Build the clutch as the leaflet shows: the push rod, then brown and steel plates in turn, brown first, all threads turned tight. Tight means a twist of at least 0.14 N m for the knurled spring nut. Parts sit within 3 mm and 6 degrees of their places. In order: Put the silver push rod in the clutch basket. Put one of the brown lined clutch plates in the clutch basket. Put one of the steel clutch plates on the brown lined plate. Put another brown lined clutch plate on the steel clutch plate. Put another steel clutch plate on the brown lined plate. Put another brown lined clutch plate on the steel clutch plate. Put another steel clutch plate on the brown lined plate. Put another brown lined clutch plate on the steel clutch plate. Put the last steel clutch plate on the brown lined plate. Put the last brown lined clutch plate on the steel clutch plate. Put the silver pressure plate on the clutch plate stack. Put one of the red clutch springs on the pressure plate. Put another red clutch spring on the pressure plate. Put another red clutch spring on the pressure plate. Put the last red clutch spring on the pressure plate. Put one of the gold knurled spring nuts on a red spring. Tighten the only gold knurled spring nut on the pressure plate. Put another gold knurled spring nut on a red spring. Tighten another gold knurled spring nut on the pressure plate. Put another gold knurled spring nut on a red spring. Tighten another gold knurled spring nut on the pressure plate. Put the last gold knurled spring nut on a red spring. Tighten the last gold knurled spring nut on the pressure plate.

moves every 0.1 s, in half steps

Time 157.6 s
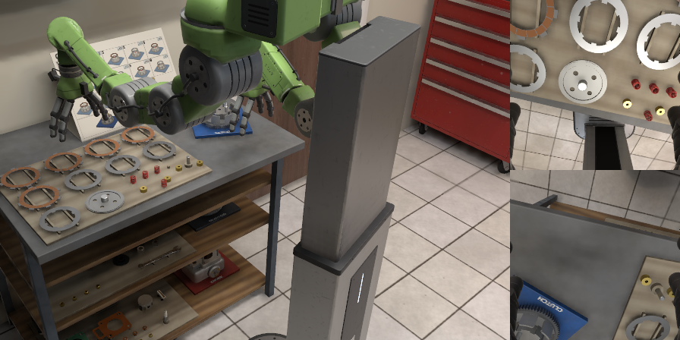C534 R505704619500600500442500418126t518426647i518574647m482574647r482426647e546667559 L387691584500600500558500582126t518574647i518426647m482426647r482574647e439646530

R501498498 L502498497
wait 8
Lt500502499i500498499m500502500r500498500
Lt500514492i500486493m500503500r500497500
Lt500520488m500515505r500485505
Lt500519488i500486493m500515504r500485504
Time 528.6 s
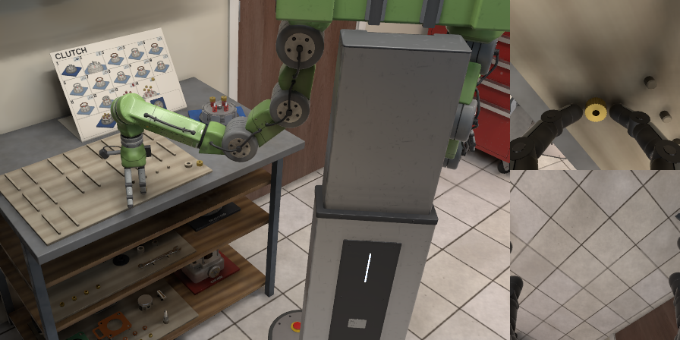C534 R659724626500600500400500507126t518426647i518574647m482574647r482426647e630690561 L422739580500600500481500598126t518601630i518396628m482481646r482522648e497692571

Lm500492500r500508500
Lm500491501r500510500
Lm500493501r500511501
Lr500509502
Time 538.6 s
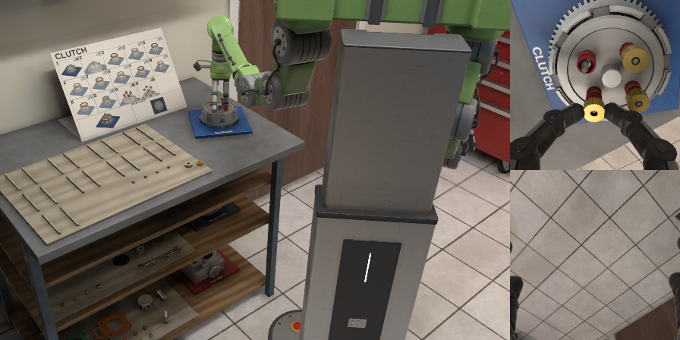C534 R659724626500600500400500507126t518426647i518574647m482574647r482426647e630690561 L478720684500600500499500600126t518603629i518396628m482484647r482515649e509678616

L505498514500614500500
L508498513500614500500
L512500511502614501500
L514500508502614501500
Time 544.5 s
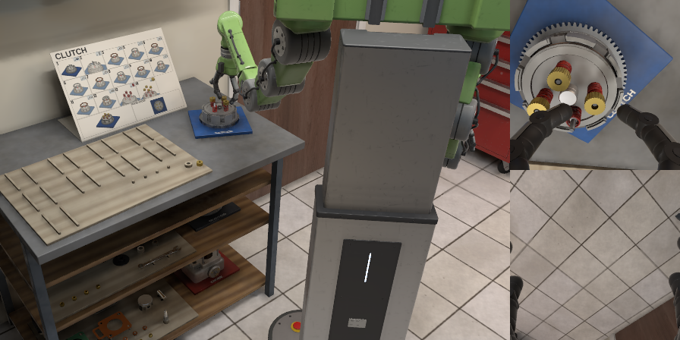C534 R659724626500600500400500507126t518426647i518574647m482574647r482426647e630690561 L485718688500600499580499441126t518599631i518396628m482472646r482528647e511683620

L490504503502414501500
L494508501502448501500
L498512499
hold
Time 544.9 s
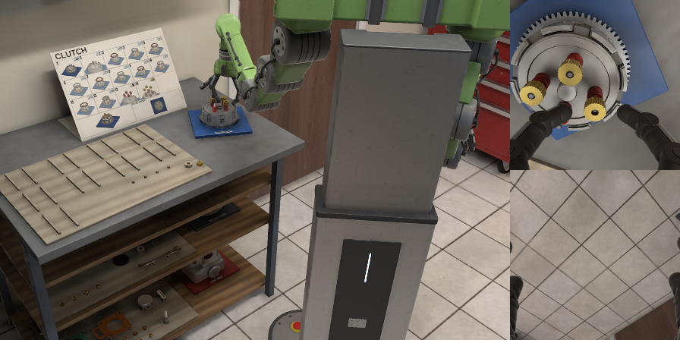C534 R659724626500600500400500507126t518426647i518574647m482574647r482426647e630690561 L484720688500600500595500468126t518599631i518396628m482472646r482528647e510683621

L500502497
hold
hold
Lm500508501r500492500
Lm500506501
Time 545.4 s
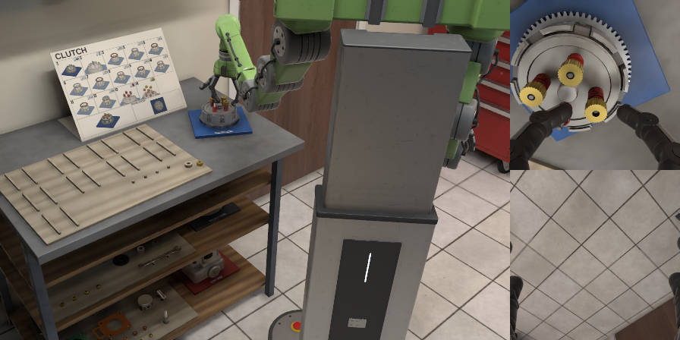C534 R659724626500600500400500507126t518426647i518574647m482574647r482426647e630690561 L484721688500600500595500468126t518599631i518396628m482473647r482527647e510683620

Lm500507501r500492500
Lm500509500r500492500
Lm500509499r500492499
hold
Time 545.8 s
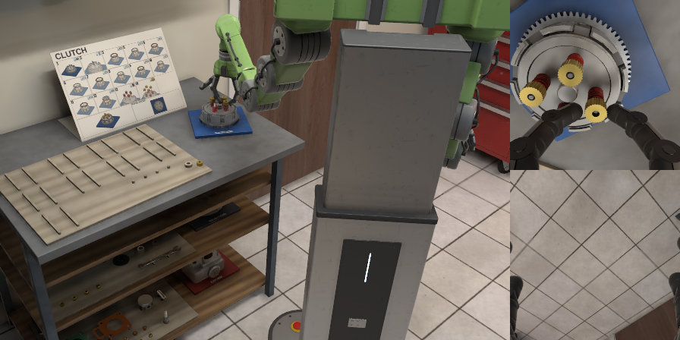C534 R659724626500600500400500507126t518426647i518574647m482574647r482426647e630690561 L484721688500600500595500468126t518599631i518396628m482483647r482518647e510683620

Lr500492499
Lm500506499r500490498
L501498498m500508498
Lm500511497r500488496
L501498498m500512496r500487495
Lm500513496
L501498498500504500500m500513495
L505498496501532498500
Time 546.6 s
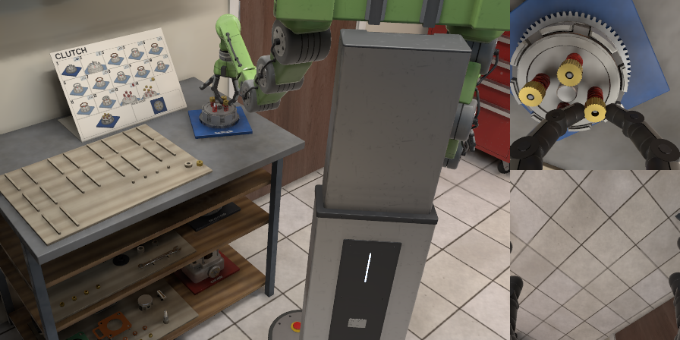C534 R659724626500600500400500507126t518426647i518574647m482574647r482426647e630690561 L484721688500600500594500467126t518599631i518396628m482485648r482516648e511683620

L512496494501564498500
L515498489500592500500
L515498486500608500500
L513498482500616500500
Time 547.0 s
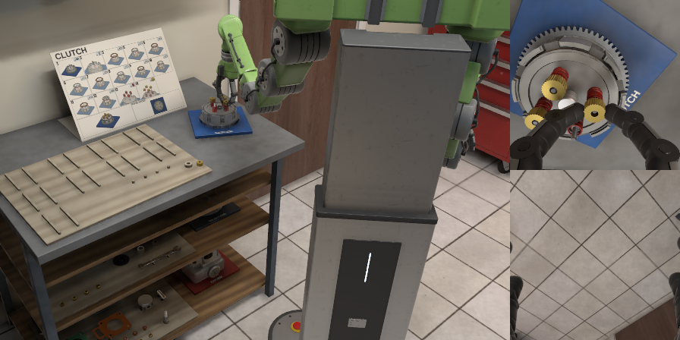C534 R659724626500600500400500507126t518426647i518574647m482574647r482426647e630690561 L486721687500600500560500420126t518599631i518396628m482485648r482515647e512684619

L510498480500616500500
L505498479500616500500
L501498481498616499500
L497498480500618500500
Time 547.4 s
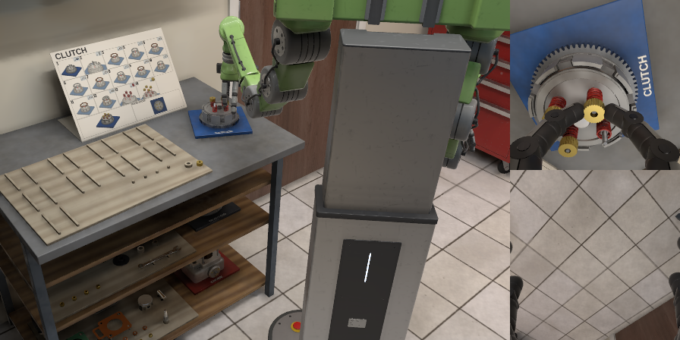C534 R659724626500600500400500507126t518426647i518574647m482574647r482426647e630690561 L487721684500600501492501400126t518599631i518396628m482484648r482515647e513685616

L494498481500618500500
L490498483499616502500
L488498486499616502500
L487498488500616500500
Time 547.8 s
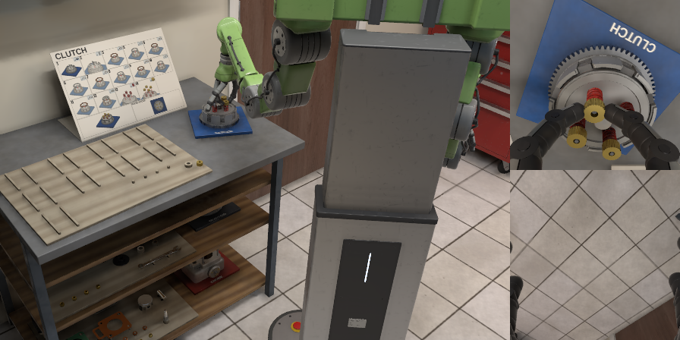C534 R659724626500600500400500507126t518426647i518574647m482574647r482426647e630690561 L485721681500600500415500447126t518599631i518396628m482485648r482515647e512684613

L486498492500616500500
L484498495500616500500
L484498498502618501500
L485498504502618501500
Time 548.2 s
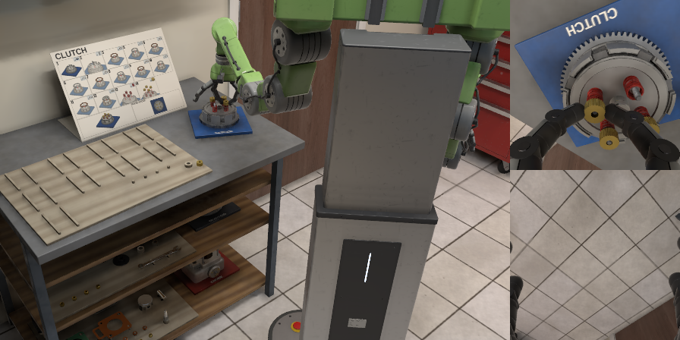C534 R659724626500600500400500507126t518426647i518574647m482574647r482426647e630690561 L482721680501600500404501527126t518599631i518396628m482485647r482515647e511681613

L485498507502616501500
L489496509500616500500
L492496511500616500500
L495498514502616501500
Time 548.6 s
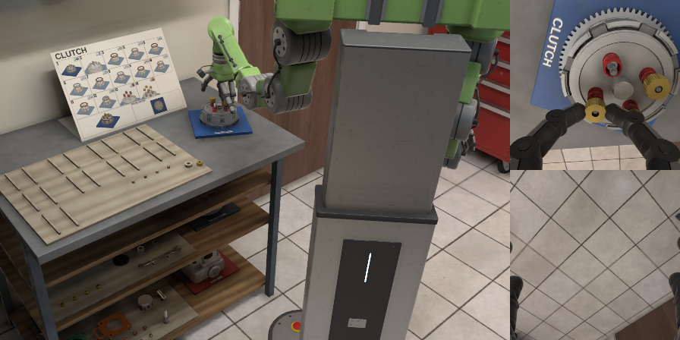C534 R659724626500600500400500507126t518426647i518574647m482574647r482426647e630690561 L479721682501600499455501589126t518599631i518396628m482485647r482516648e510677614

L497498515503618500500
L501496516503618500500
L504496515502616501500
L509498514502616501500
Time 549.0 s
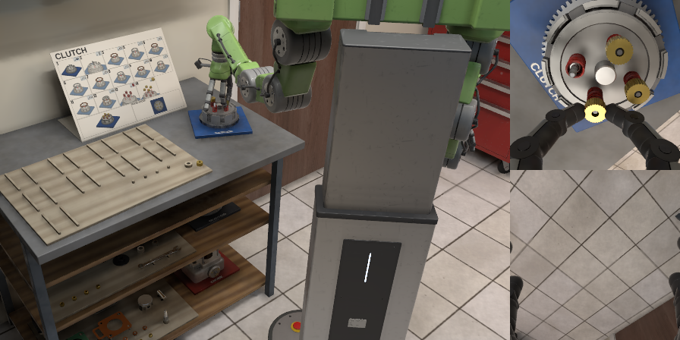C534 R659724626500600500400500507126t518426647i518574647m482574647r482426647e630690561 L479721686500600500536500593126t518599631i518396628m482485647r482516648e509673617

L513498512502616501500
L515496511501616498500
L517498507500614500500
L516498505500602500500
